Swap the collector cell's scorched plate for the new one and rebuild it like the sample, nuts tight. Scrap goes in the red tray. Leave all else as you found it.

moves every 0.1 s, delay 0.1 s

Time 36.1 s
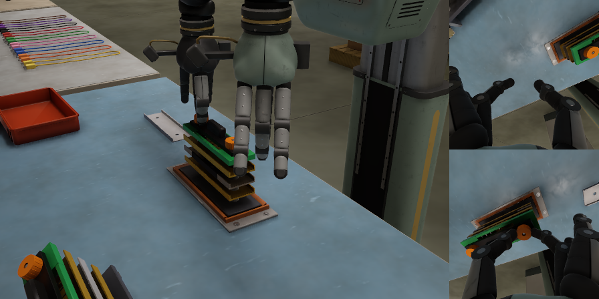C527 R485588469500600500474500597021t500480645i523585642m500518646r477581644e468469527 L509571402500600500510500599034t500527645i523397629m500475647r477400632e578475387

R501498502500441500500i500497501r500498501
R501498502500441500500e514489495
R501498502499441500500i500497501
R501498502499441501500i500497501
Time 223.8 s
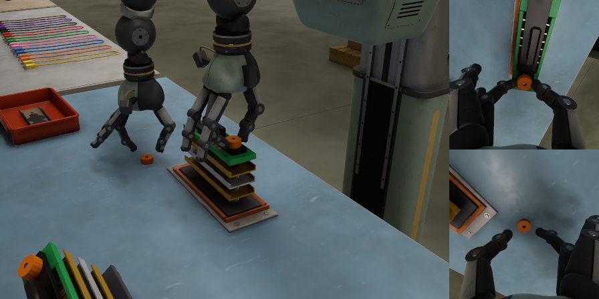C527 R455613486500600500401500510039t500470645i523601631m500527646r477602629e451491544 L500588442501600500582500557022t500521645i523422645m500482647r477422645e546471403

Lt500500499m500500499
L501499501500498500500t500500499m500499499
L501498501500490501500t500503499m500496500
L501496501500480501500t500503499m500497500
L502493500500464500500t500503499
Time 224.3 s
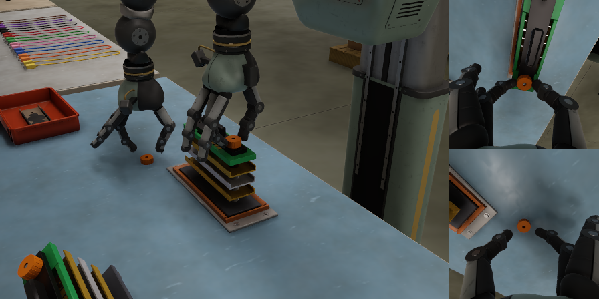C527 R455613486500600500401500510039t500470645i523601631m500527646r477602629e451491544 L500588442500600500578500562026t500523644i523422645m500480646r477422645e547471403

L502491500500450500500t500501500i500492496m500498500r500492496
L501492501500443500500t500501501i500484491r500486492e502504496
L501494501500443500500i500483490m500498501r500486492e501504497
L501496501500442500500i500485490r500487491e500506496
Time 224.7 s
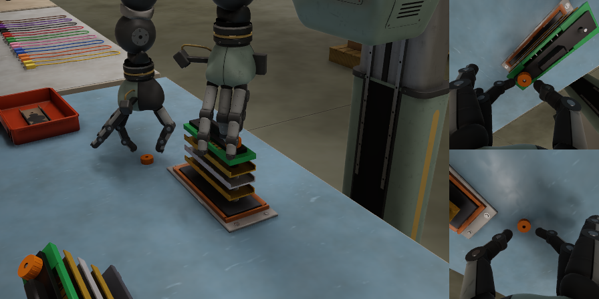C527 R455613486500600500401500510039t500470645i523601631m500527646r477602629e451491544 L500585442500600500522500598031t500526644i523415642m500477646r477416642e548473401

L501498501500443500500i500490492r500488491e499508495
L501499501500443500500i500493495r500490493
L501500501500442501500
L501500501500443501500e499507496
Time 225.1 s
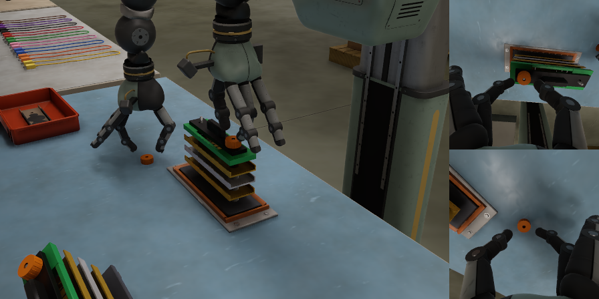C527 R455613487500600500401500510039t500470645i523601631m500527646r477602629e451491544 L500584442500600500440500580033t500526645i523400631m500476647r477400631e549476399

L501499501500443500500i500499499
L501499501500443500500r500498498
L501500501500443500500e499508496
L501502501500442500500
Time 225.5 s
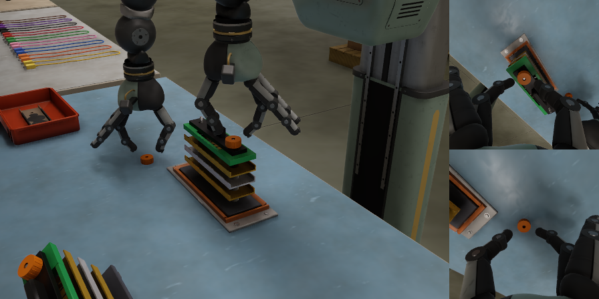C527 R455613487500600500401500510039t500470645i523601631m500527646r477602629e451491544 L500584442500600500400500506033t500526645i523398630m500476647r477399631e548479397

L501503501500443501500
L501505501500443501500e497510496
L501506501500443500500e495510498
L500506501500442500500e495511498
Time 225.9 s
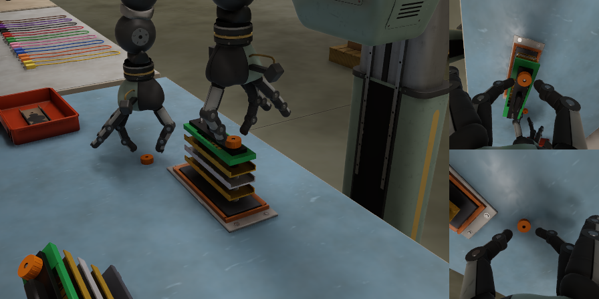C527 R455613486500600500401500510039t500470645i523601631m500527646r477602629e451491544 L500585442500600500431500428033t500526645i523398629m500476647r477399631e548483395

L500506501500447500500e497510497
L501503500500467501500
hold
L501499501500498500500
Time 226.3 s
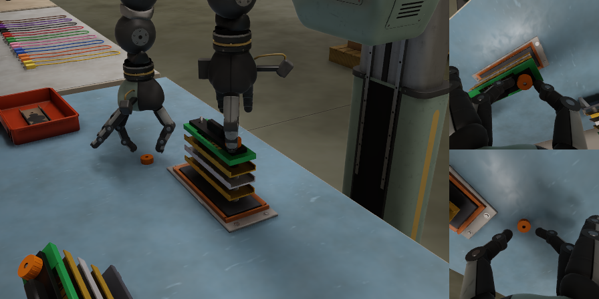C527 R455613486500600500401500510039t500470645i523601631m500527646r477602629e451491544 L500588442500600500496500400033t500526645i523398629m500476647r477399631e547487394

hold
hold
hold
hold
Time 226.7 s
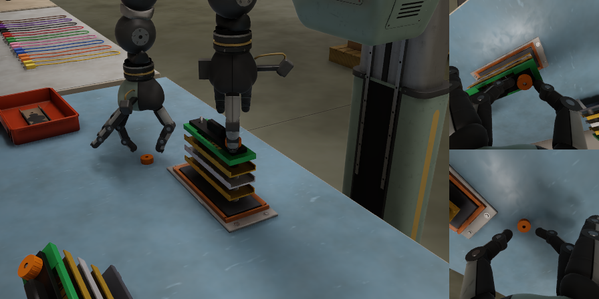C527 R455613486500600500401500510039t500470645i523601631m500527646r477602629e451491544 L500588443500600500497500400033t500526645i523398629m500476647r477399631e547487394

hold
L501500500
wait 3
L501499501500501500500t500497500m500504500r500498498
Lt500495500m500506500
hold
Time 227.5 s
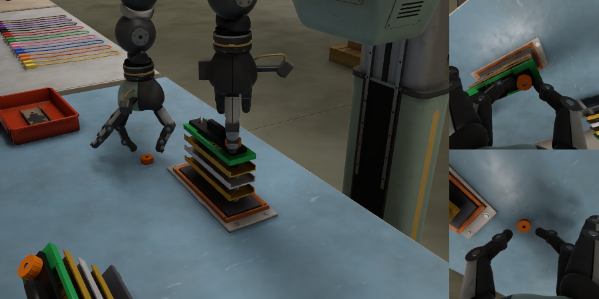C527 R455613486500600500401500510039t500470645i523601631m500527646r477602629e451491544 L500588442500600500497500400030t500525645i523398629m500477647r477399631e547487394

Lt500495500m500506500
Lt500499500m500501499
L501499501500501500500t500495498i500502502m500510496r500499499
L501499501500508500500t500489496i500505505m500519492r500502502
L501499501500517500500t500484494i500506505m500525489r500505504
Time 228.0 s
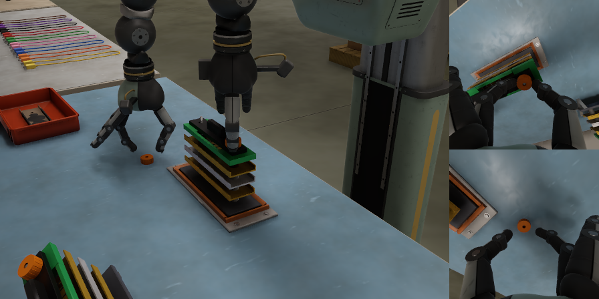C527 R455613486500600500401500510039t500470645i523601631m500527646r477602629e451491544 L500588442500600500496500400024t500522645i523398629m500481647r477400631e547487394

L501499500500533500500i500506505m500523490r500507505
L501499500500549500500i500506505m500523490r500507505e500493503
L501499500500556500500t500485494i500507505r500507505
L501499501500558500500i500507505r500507504
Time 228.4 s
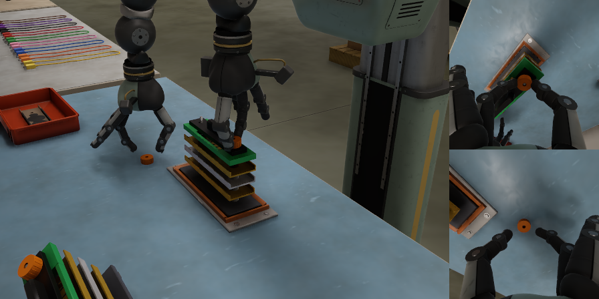C527 R455613486500600500401500510039t500470645i523601631m500527646r477602629e451491544 L500588442500600500450500414020t500520644i523404635m500483646r477407637e547485394

L501499500500558500500r500507504e499492504
L501499500500557500500i500505503r500505503
L501498501499557500500r500506503
L501498501499558500500e499492505
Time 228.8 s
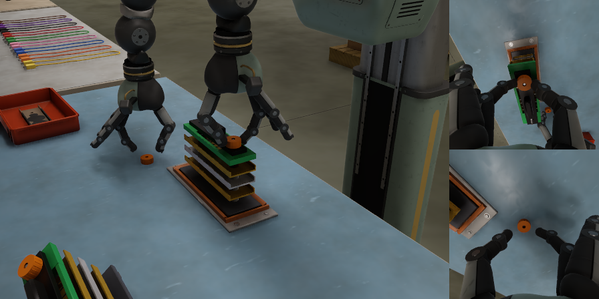C527 R455613486500600500401500510039t500470645i523601631m500527646r477602629e451491544 L500588442501600500401501483020t500520644i523412640m500483646r477415642e547482396

L500499500500559500500i500503502
L501498500500559500500i500503502r500504501e500491505
L501498500500558500500
L500499501500558500500i500501500r500502501
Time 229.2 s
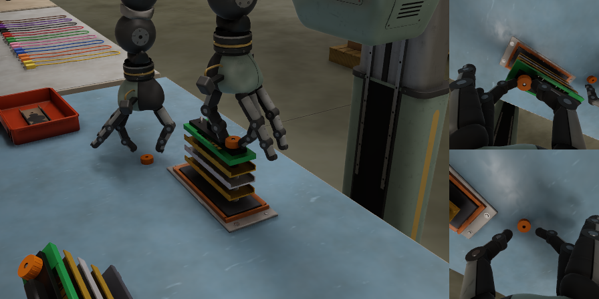C527 R455613486500600500401500510039t500470645i523601631m500527646r477602629e451491544 L500588442500600500424500565020t500520644i523415642m500483646r477420644e547479398

L500498501500557500500e499492506
L501498500500558500500
L501498501500559500500i500502501
L500498501500559500500i500504502e499491507
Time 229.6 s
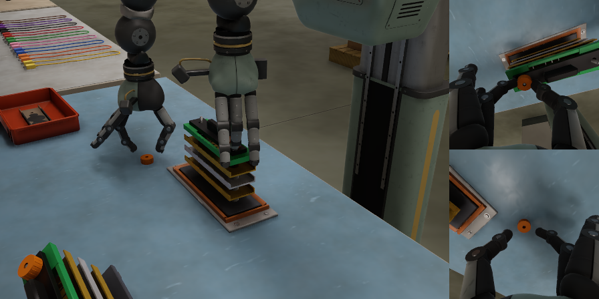C527 R455613486500600500401500510039t500470645i523601631m500527646r477602629e451491544 L500588442500600500501500600020t500520644i523417643m500483646r477422645e547475400

L500498501500558500500
L501498501500554500500
L501498501500533500500
L501498500500512500500
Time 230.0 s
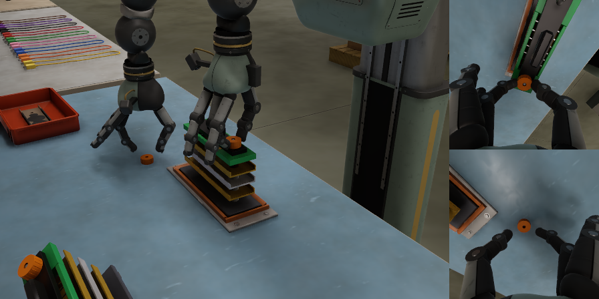C527 R455613486500600500401500510039t500470645i523601631m500527646r477602629e451491544 L500588442500600500576500565020t500520644i523420645m500483646r477422645e547472403

L501498500500502500500
hold
Lt500489496i500501500m500518493
Lt500496499m500506498
L501498501500499500500t500501500i500499500m500499500
Li500499500
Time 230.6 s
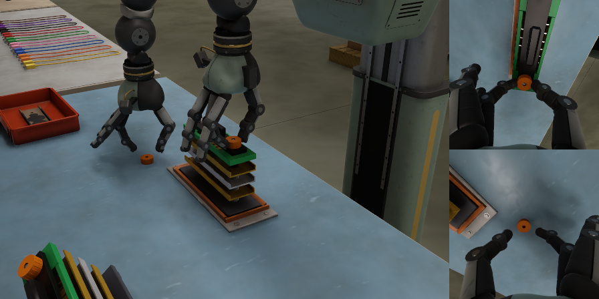C527 R455613487500600500401500510039t500470645i523601631m500527646r477602629e451491544 L500588442500600500583500556021t500521644i523421645m500482646r477422645e547471403

Lt500501500
Lm500500499
L501499501500498500500t500503500m500498500
L501498501500490500500t500504500m500497500
L501497500500479500500e500500500
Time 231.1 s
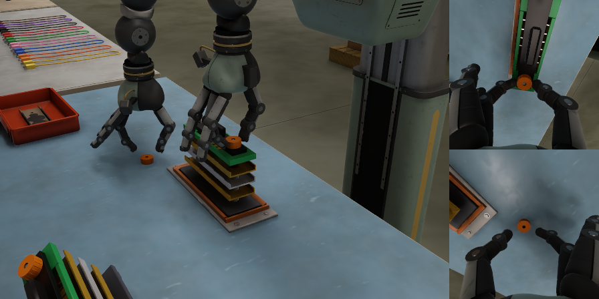C527 R455613486500600500401500510039t500470645i523601631m500527646r477602629e451491544 L500588442500600500581500558026t500523645i523420645m500480646r477422645e547471403

L501494500500463500500t500501500i500491495m500497500r500490495
L501491501500450501500i500484490r500484491
L501491501500445501500i500483489r500481488
L501494501500443500500t500501500i500488492m500499500e501504496
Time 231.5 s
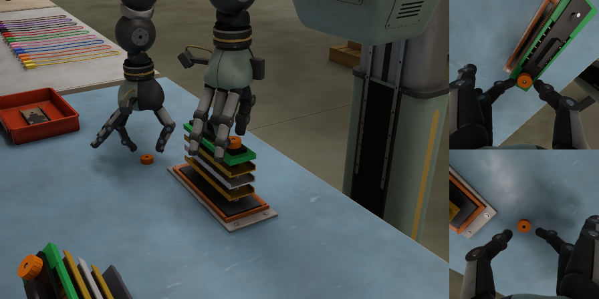C527 R455613487500600500401500510039t500470645i523601631m500527646r477602629e451491544 L500586442500600500542500591031t500526645i523413641m500477646r477414641e548472401

L501497501500442500500i500492493r500490493e499505497
L501498501500442500500i500495496r500494495
L501499501500442500500i500496496
L501499501500442500500i500497497r500498498e498508496
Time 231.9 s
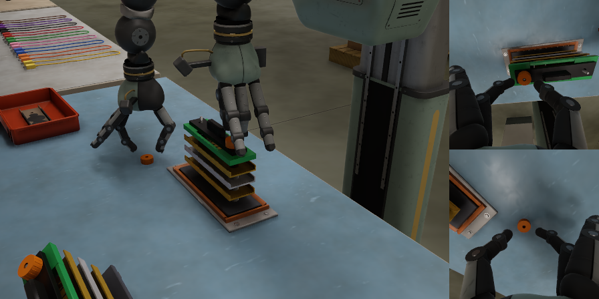C527 R455613487500600500401500510039t500470645i523601631m500527646r477602629e451491544 L500584442500600500458500591033t500526645i523402633m500476647r477399631e549474399

L501499501500443500500i500496496
L501499501500443501500i500496496
L501500501500443501500i500496496e499508496
L501500501500442500500
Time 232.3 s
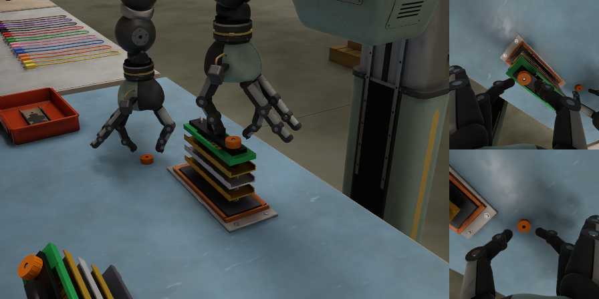C527 R455613486500600500401500510039t500470645i523601631m500527646r477602629e451491544 L500584442500600500404500527033t500526645i523401633m500476647r477399631e549478397

L501501501500443500500
L501503501500443500500e497509497
L500505501500443500500
L500507501500443500500i500496496
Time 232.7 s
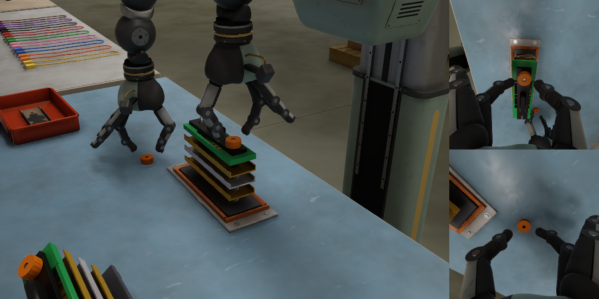C527 R455613486500600500401500510039t500470645i523601631m500527646r477602629e451491544 L500585442500600500417500444033t500526645i523402633m500476647r477399631e548482395

L501507501500443501500e497511497
L501505500500447501500e498508498
L501502501500466500500
L501500501i500496496
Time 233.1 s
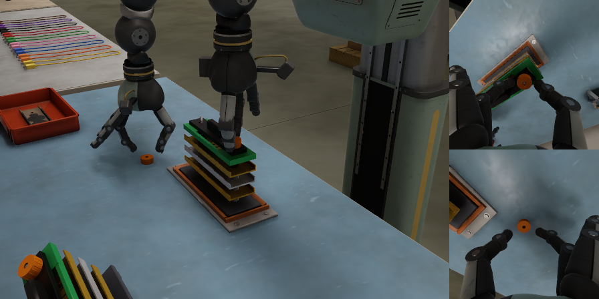C527 R455613486500600500401500510039t500470645i523601631m500527646r477602629e451491544 L500588442500600500487500401033t500526645i523402633m500476647r477399631e547486394

hold
hold
Lt500497500i500495496m500503500r500498498
L501499501500501501500t500495500m500505500
hold
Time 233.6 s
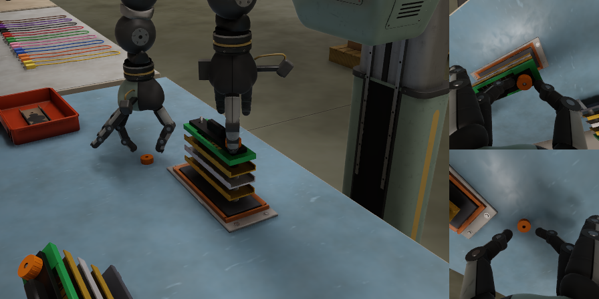C527 R455613486500600500401500510039t500470645i523601631m500527646r477602629e451491544 L500588442500600500497500400032t500526645i523402633m500476646r477399631e547487394

Lt500495500m500505500
Lt500499500m500505500
L500499501500501500500t500499500m500501500
L501499501500507500500t500493498i500501500m500510497r500499499
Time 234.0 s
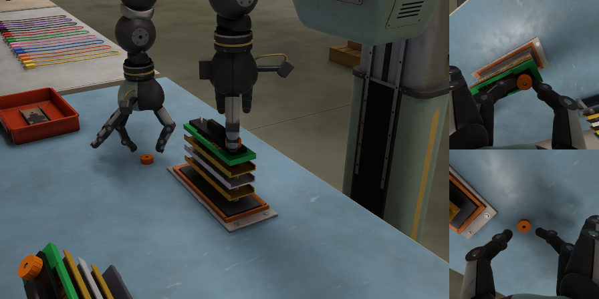C527 R455613486500600500401500510039t500470645i523601631m500527646r477602629e451491544 L500588442500600500496500400024t500523645i523398630m500481647r477400631e547487394

L501499500500517500500t500487495i500504503m500518492r500502502
L501499500500534500500t500483493i500506505m500523489r500505504
L501499501499550500500t500485494i500506504r500507505e498493504
L501499501499557500500t500484494i500504503m500523490r500507505
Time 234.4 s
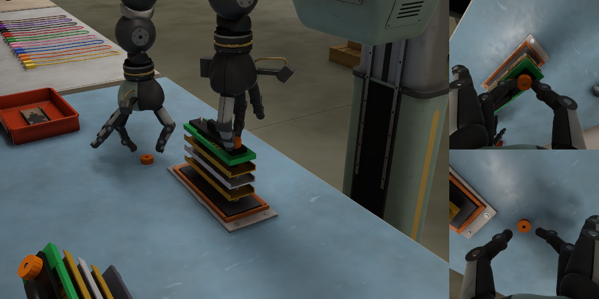C527 R455613486500600500401500510039t500470645i523601631m500527646r477602629e451491544 L500588442500600500459500409020t500520644i523406636m500483646r477404635e547486394

L501499501500557500500i500503502r500507505e499491505
L501498500500557500500r500507504
L501498500499558500500r500506504
L501499501499558500500
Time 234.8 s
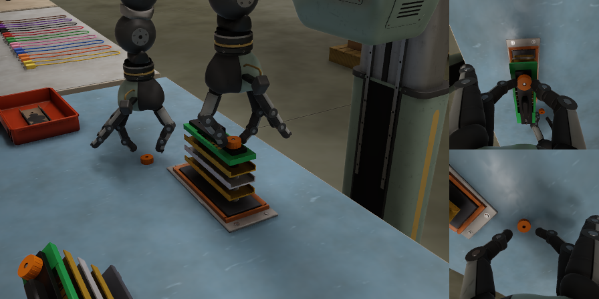C527 R455613486500600500401500510039t500470645i523601631m500527646r477602629e451491544 L500588442500600500404500472020t500520644i523413641m500483646r477413641e547482395

L501499501500558500500i500498499r500505503e499492505
L501498500500559500500r500503501
L501498500499559500500
L501499501499557500500r500502501e499492506
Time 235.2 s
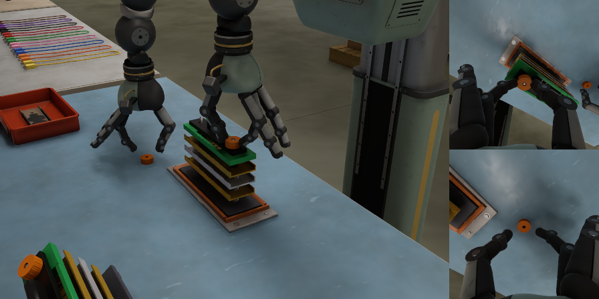C527 R455613486500600500401500510039t500470645i523601631m500527646r477602629e451491544 L500588442500600500417500556020t500520644i523412640m500483646r477417643e547479397

L500499501500558500500r500504502
L500498500500559500500
L501498500500558500500e499491506
L501498501500557500500
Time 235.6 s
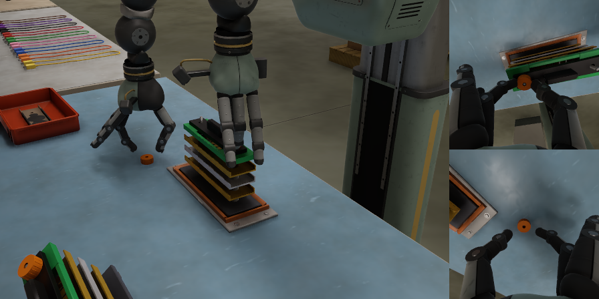C527 R455613486500600500401500510039t500470645i523601631m500527646r477602629e451491544 L500588442500600500491500600020t500520644i523411640m500483646r477421645e547476399

L500498501499557500500
L500498501500558500500e498491508
L501498501500554500500
L501498501500533500500
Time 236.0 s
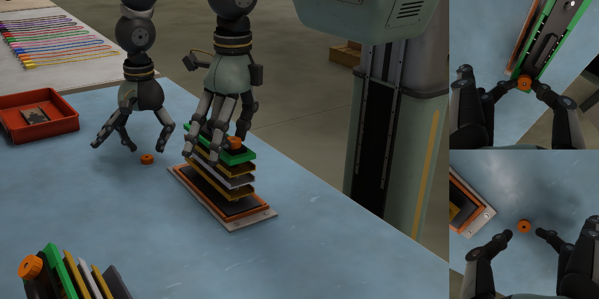C527 R455613486500600500401500510039t500470645i523601631m500527646r477602629e451491544 L500588442500600500570500572020t500520644i523411640m500483646r477421645e547472403

L500498501500512500500
hold
hold
L501498500500499500500t500489496m500518493r500501500
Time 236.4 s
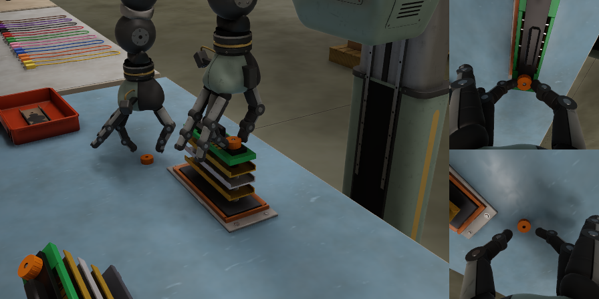C527 R455613486500600500401500510039t500470645i523601631m500527646r477602629e451491544 L500588442500600500583500556020t500520644i523411640m500483646r477421645e546470404

Lt500496499m500506498
L501498501500499500500t500501500m500499500r500499500
Lr500499500
hold
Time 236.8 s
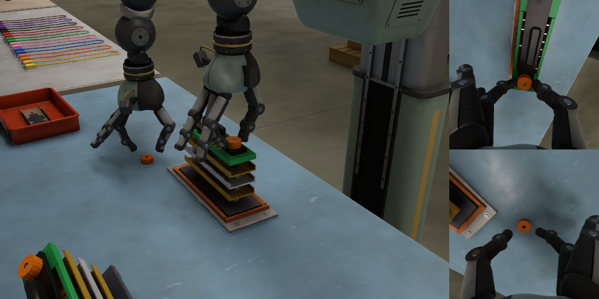C527 R455613487500600500401500510039t500470645i523601631m500527646r477602629e451491544 L500588442500600500582500557023t500522645i523411640m500481647r477421645e547470403

L501499500500498500500t500501500m500500499
L501498500500490500500t500503500m500498500
L501497501500480500500t500504500m500496500
L501494501500464500500t500503499m500497500
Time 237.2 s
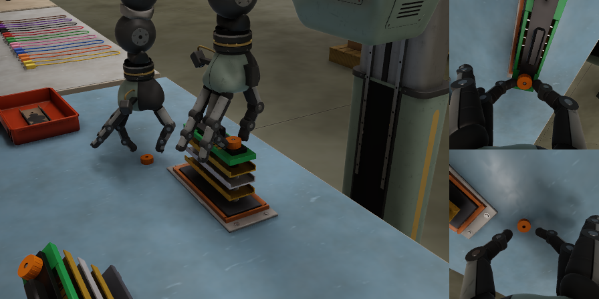C527 R455613487500600500401500510039t500470645i523601631m500527646r477602629e451491544 L500588442500600500576500566027t500524645i523411640m500479646r477421645e547471403

L501491501500450500500t500501500i500495496m500497500r500491495e503502496
L501491501500443501500i500493495r500487492e503502496
L502493501500442500500i500492494r500486492e502505495
L501496501500442500500t500501500i500492493r500487491e500508495
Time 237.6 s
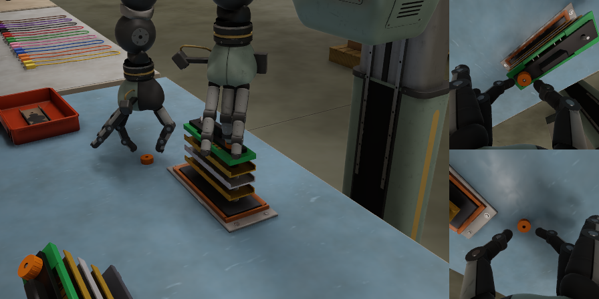C527 R455613486500600500401500510039t500470645i523601631m500527646r477602629e451491544 L500585442500600500512500599032t500525645i523406636m500476646r477412640e548472401

L501499500500442500500r500489492e499509495
L501500501500443500500r500495496
L501499501500442500500i500493493
L501499501500442500500r500496496e499508496
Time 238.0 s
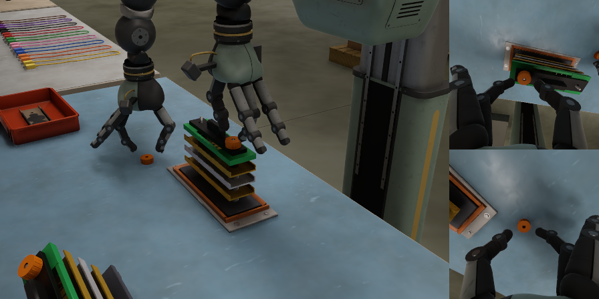C527 R455613486500600500401500510039t500470645i523601631m500527646r477602629e451491544 L500584442500600500431500572033t500526645i523404635m500476646r477401633e549475399

L501499501500443501500
L501499501500443501500i500496496r500497497
L501500501500443500500i500496496e498507496
L500502501501443500500
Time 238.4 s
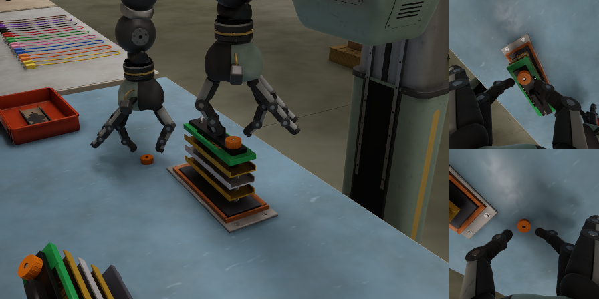C527 R455613487500600500401500510039t500470645i523601631m500527646r477602629e451491544 L500584442500600500400500495033t500526645i523401633m500476646r477401632e549479396

L500504501500443500500i500496496e496509497
L501505501500442500500r500496496e496510497
L501506501500443500500e496511497
L501506501500443500500e496512497
